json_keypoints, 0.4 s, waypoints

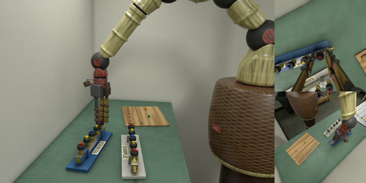R 650 -265 934, 0 0 -100, -66 -75 0, 36. Base. Camera 771 769 1333, -27 -93 -24, -96 27 3
{"arm": {"points": [651.0, -265.1, 1053.5, 669.0, -244.1, 933.4, 631.8, -286.5, 933.7]}, "base": [0.0, 0.0, 0.000]}

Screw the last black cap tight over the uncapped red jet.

{"arm": {"points": [651.4, -265.2, 1053.5, 664.0, -248.3, 933.4, 636.7, -282.1, 933.6]}, "base": [0.0, -0.2, 0.000]}
